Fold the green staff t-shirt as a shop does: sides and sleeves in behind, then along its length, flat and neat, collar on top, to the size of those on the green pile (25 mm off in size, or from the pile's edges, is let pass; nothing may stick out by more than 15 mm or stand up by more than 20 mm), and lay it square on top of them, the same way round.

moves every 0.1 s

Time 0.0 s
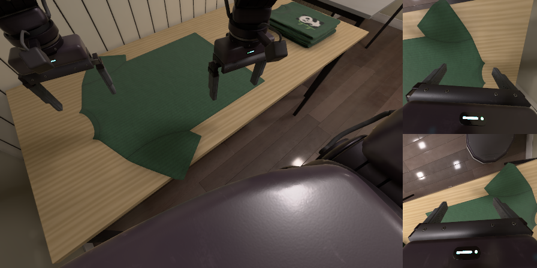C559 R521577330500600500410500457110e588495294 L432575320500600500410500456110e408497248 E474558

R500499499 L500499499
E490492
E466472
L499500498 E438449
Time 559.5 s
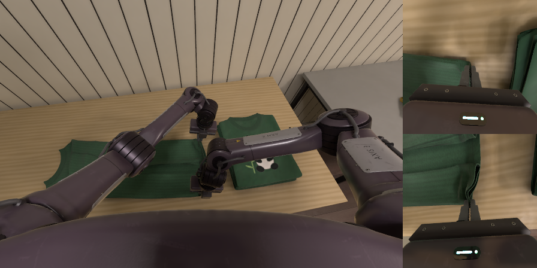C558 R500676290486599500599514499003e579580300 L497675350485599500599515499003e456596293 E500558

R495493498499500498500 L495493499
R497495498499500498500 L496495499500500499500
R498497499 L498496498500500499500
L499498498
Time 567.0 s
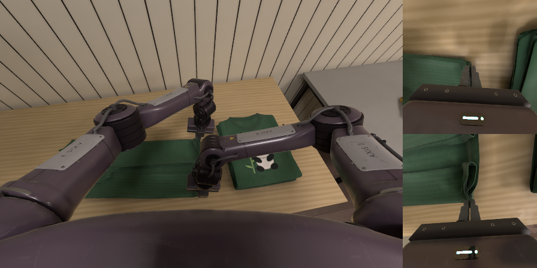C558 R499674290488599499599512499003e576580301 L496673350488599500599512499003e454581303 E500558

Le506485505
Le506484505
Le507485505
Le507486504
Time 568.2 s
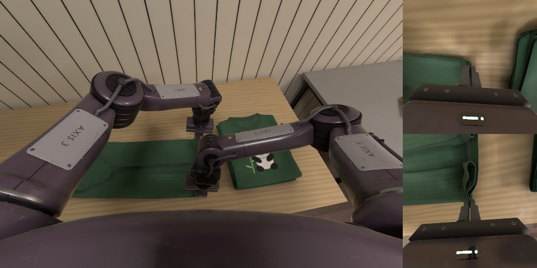C558 R497672289489599500599511499003e574580301 L495672350489599500599511500003e456564308 E500558

R491488499500500498500 L492488499500500498500
R490486498 L491486498500500498500
R488485498500500498500 L490484498500500498500
R487484499500500497500e480488509 L489483499500500498500
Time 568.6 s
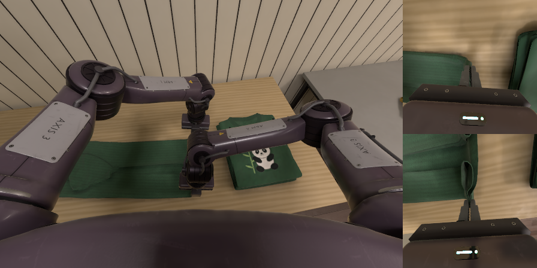C558 R493666289491600500600509499003e569578303 L491665350492600500600508500003e449559310 E500558

R487482499e477480511 L488482499500500498500e483485502
R487481498500500498500e477476510 L488481498500500498500
R487481498500500497500e476475509 L488481498500500498500
R487481499500500497500e476476507 L489481498500500497500
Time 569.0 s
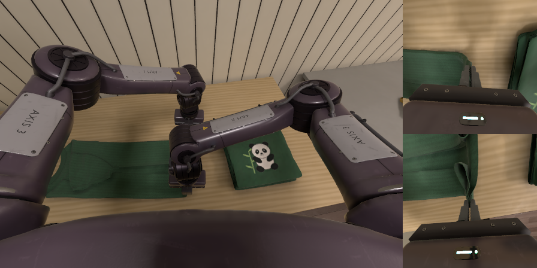C558 R487658289495600500600505499003e559568308 L486658350495600500600505500003e440552310 E500558

R487482499500500498500e476475505 L489482499500500497500
R487482499501500498500e478474504 L489482499500500498500
R488484498500500498500e479475502 L490483498500500498500
R490485498500500498500e483476501 L491484498500500498500
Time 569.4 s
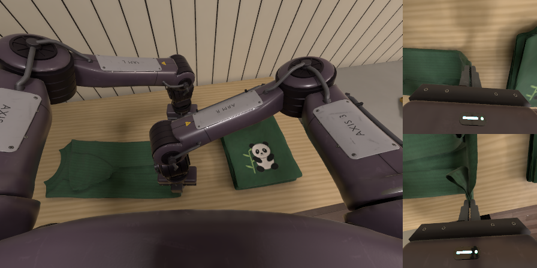C558 R482650289498600500600502499003e549557310 L482650350499600500600501500003e432547309 E500558

R492487499e487479500 L493487499
R494489499500500499500e488485499 L494489499500500499500
R496492499e491492499 L496492499
R497495499500500499500 L497495499
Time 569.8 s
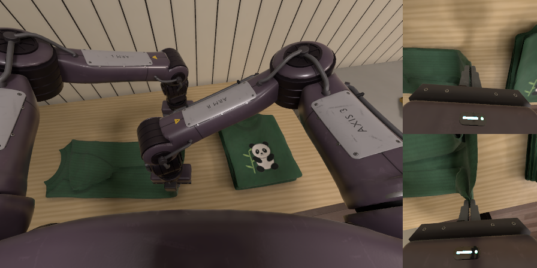C558 R479646289500600500600500499003e544550309 L479646350500600500600500500003e427544308 E500558

R499497499 L500497499
hold
L501499499
hold
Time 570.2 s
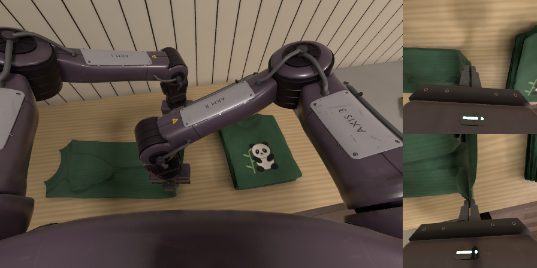C558 R478646289500600500600500499003e543550309 L479646350500600500600500500003e427544308 E500558

hold
hold
hold
R502500499
L502499499
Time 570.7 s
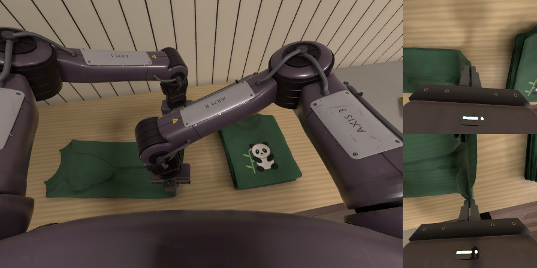C558 R479646289500600500600500499003e543550309 L479646350500600500600500500003e427544308 E500558

hold
hold
hold
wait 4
B500502500
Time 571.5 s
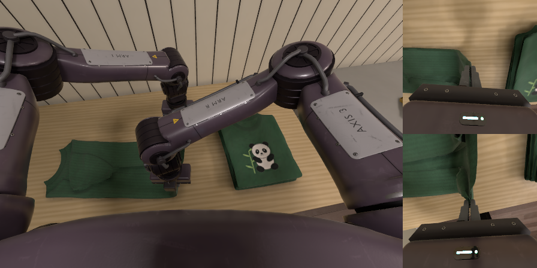C558 R479646289500600500600500499003e543550309 L479646350500600500600500500003e427544308 E500558

B500508500
B500516500
L498500498500500499500 B500525500
L496500499 B500533500
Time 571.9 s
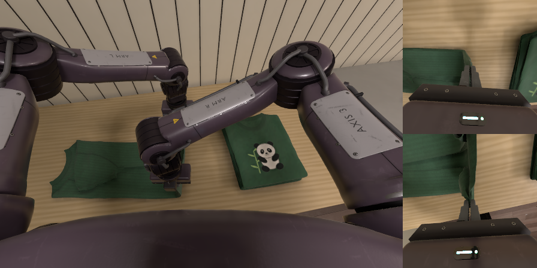C558 R478646289500600500600500499003e543550309 L478646350500600500600500500003e427544308 E500558

B500539499
B500545499
B500550500
B501553500
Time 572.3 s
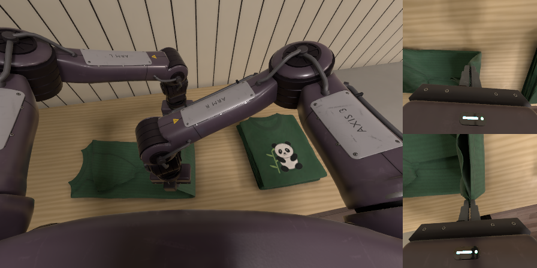C558 R478646289500600500600500499003e545550309 L479646350500600500600500500003e429544308 E500558

B501556500
B500559499
B500560499
B500559500
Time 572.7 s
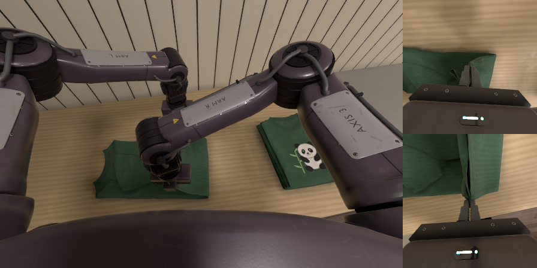C558 R479646289500600500600500499003e546550309 L479646350500600500600500500003e430544308 E500558

B500557500
B500555500
B500552499
B500547499
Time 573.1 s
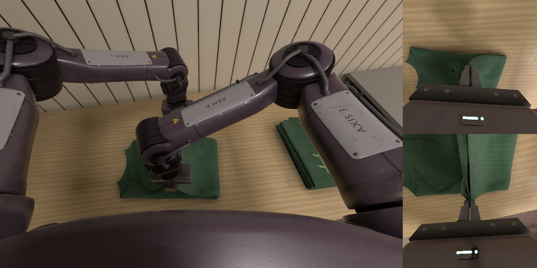C558 R479646289501600500600499499003e546550309 L479646350500600500600500500003e430544308 E500558

B500541500
B500535500
B500527500
B500520500
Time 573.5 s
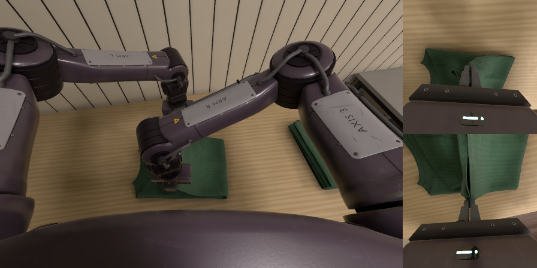C558 R480646289501600500600499499003e546550309 L480646350501600500600499500003e429544308 E500558

B500512500
hold
hold
B500500500
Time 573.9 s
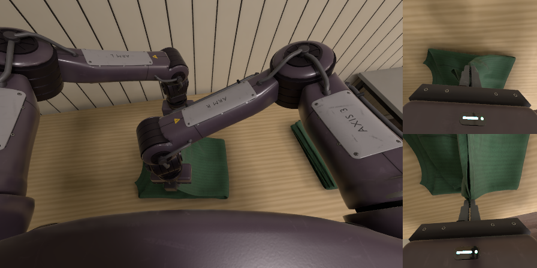C558 R479646289500600500600500499003e543550309 L480646350500600500600500500003e427544308 E500558

hold
hold
R500500499 L499499499 B500502500
R503499499 L503499499 B500503500
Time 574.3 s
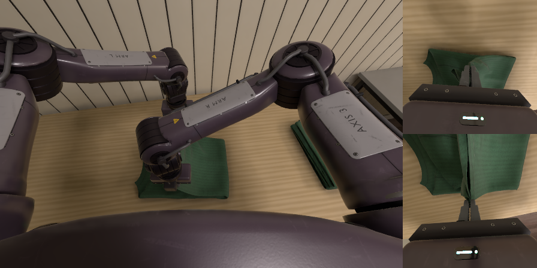C558 R479646289500600500600500499003e543550309 L479646350500600500600500500003e427544308 E500558

R505499499 L506499499 B500504500
R507499499 L507499498 B500505500
R508500499 L508499498 B500507500
R508500499 L508499499 B500508500
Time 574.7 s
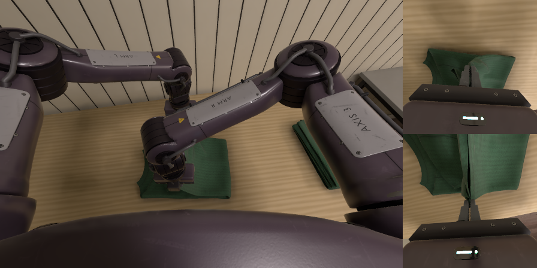C558 R481646289500600500600500499003e545550310 L482646350500600500600500500003e429544309 E500558

R509499499 L509499499 B500509500
R511499499 L510499499 B500511500
R512500499 L512499499 B500512501
R513500499 L513499499 B500512501
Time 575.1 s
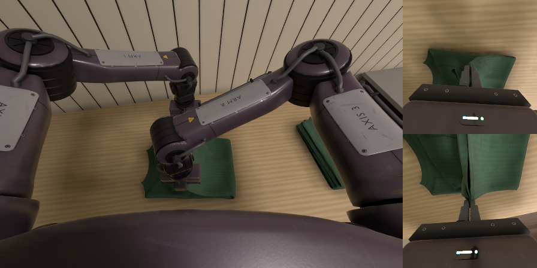C558 R486646289500600500600500499003e550550310 L487646350500600500600500500003e433545309 E500558

R513499499 L514499499 B500513500
R515499499 L515499499 B500514500
R515499499 L515500498 B500515500
R516499499 L515500498 B500516500
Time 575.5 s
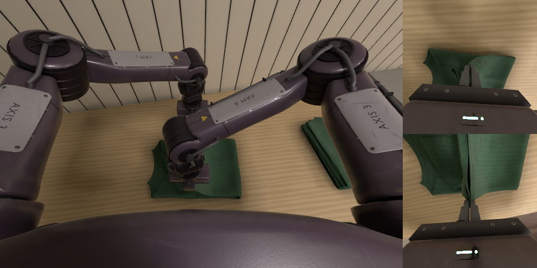C558 R493646289500600500600500499003e556549310 L493646350500600500600500499003e438546310 E500558

R516500498 L515499499 B500516500
R516500499 L516499499 B500516501
R516499499 L516499499 B500516501
R517499499 L516499499 B500516500
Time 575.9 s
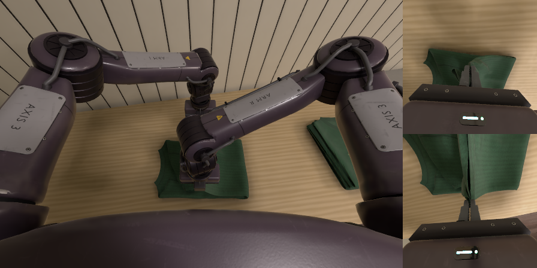C558 R500646289500600500600500499003e563548310 L500646350500600500600500500003e445547310 E500558

R517500499 L517499498 B500516500
R516500499 L516499499 B500516500
R515499499 L515499499 B500516500
R515499499 L515499498 B500516500
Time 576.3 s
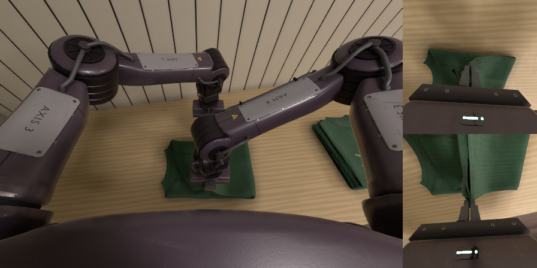C558 R507646289500600500600500499003e570548309 L507646350500600500600500500003e451548310 E500558

R515500498 L514499498 B500515501
R514500499 L513499499 B500514501
R512499499e512495497 L513499499 B500513500
R512499499 L512499499 B500513500
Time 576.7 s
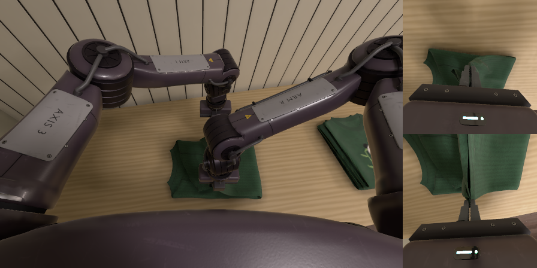C558 R513646289500600500600500499003e576547308 L514646350500600500600500500003e458549309 E500558

R511499499 L511499499 B500512500
R510500499 L509500498 B500510500
R509500499 L508499498 B500509500
R508499499 L507499499 B500508500
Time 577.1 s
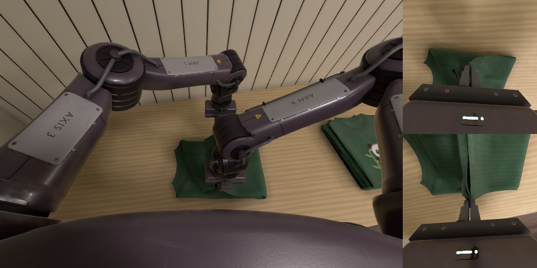C558 R518647289500600500600500499003e581546306 L518646350500600500600500500003e462550308 E500558

R506499499 L506499499 B500507500
R504500498 L504499498 B500505500
R503500498 L503499498 B500504500
R502499499 B500503500
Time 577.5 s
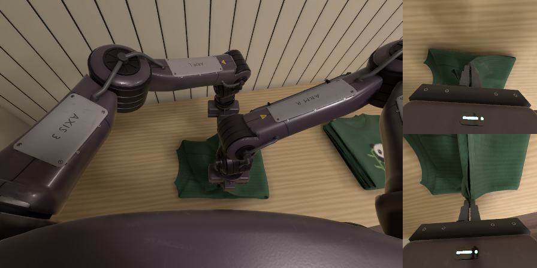C558 R520647289500600500600500499003e583546305 L520646350500600500600500500003e465550307 E500558

L500500499
hold
hold
hold
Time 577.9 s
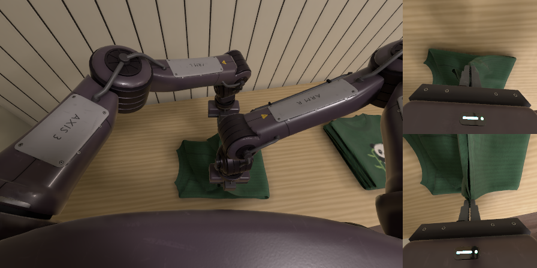C558 R520646289500600500600500499003e583546305 L520647350500600500600500499003e465551307 E500558

hold
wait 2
R498499499 L498499498
R497500499 L497499498
R495500499 L495500499
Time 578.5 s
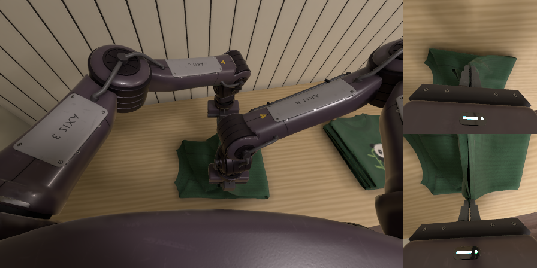C558 R519647289500600500600500499003e583546305 L520646350500600500600500500003e464551307 E500558

R493500499500500499500 L493500499500500499500
R491500499 L491500498
R489501499500500499500 L489500499500500499500
R488501499 L489500499
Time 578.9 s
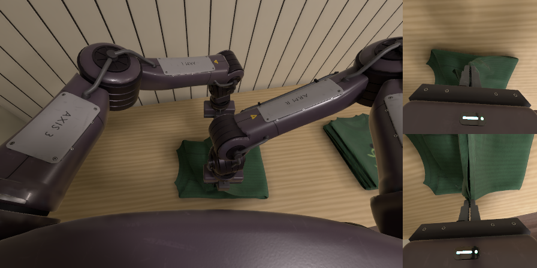C558 R515647289501600500600499499003e578547307 L516647351501600500600499500003e460550309 E500558

R488501499500500499500 L489500498500500499500
R487500499 L488500498
R486501499500500499500 L487501499500500499500
R486501499500500498500 L487501499500500498500
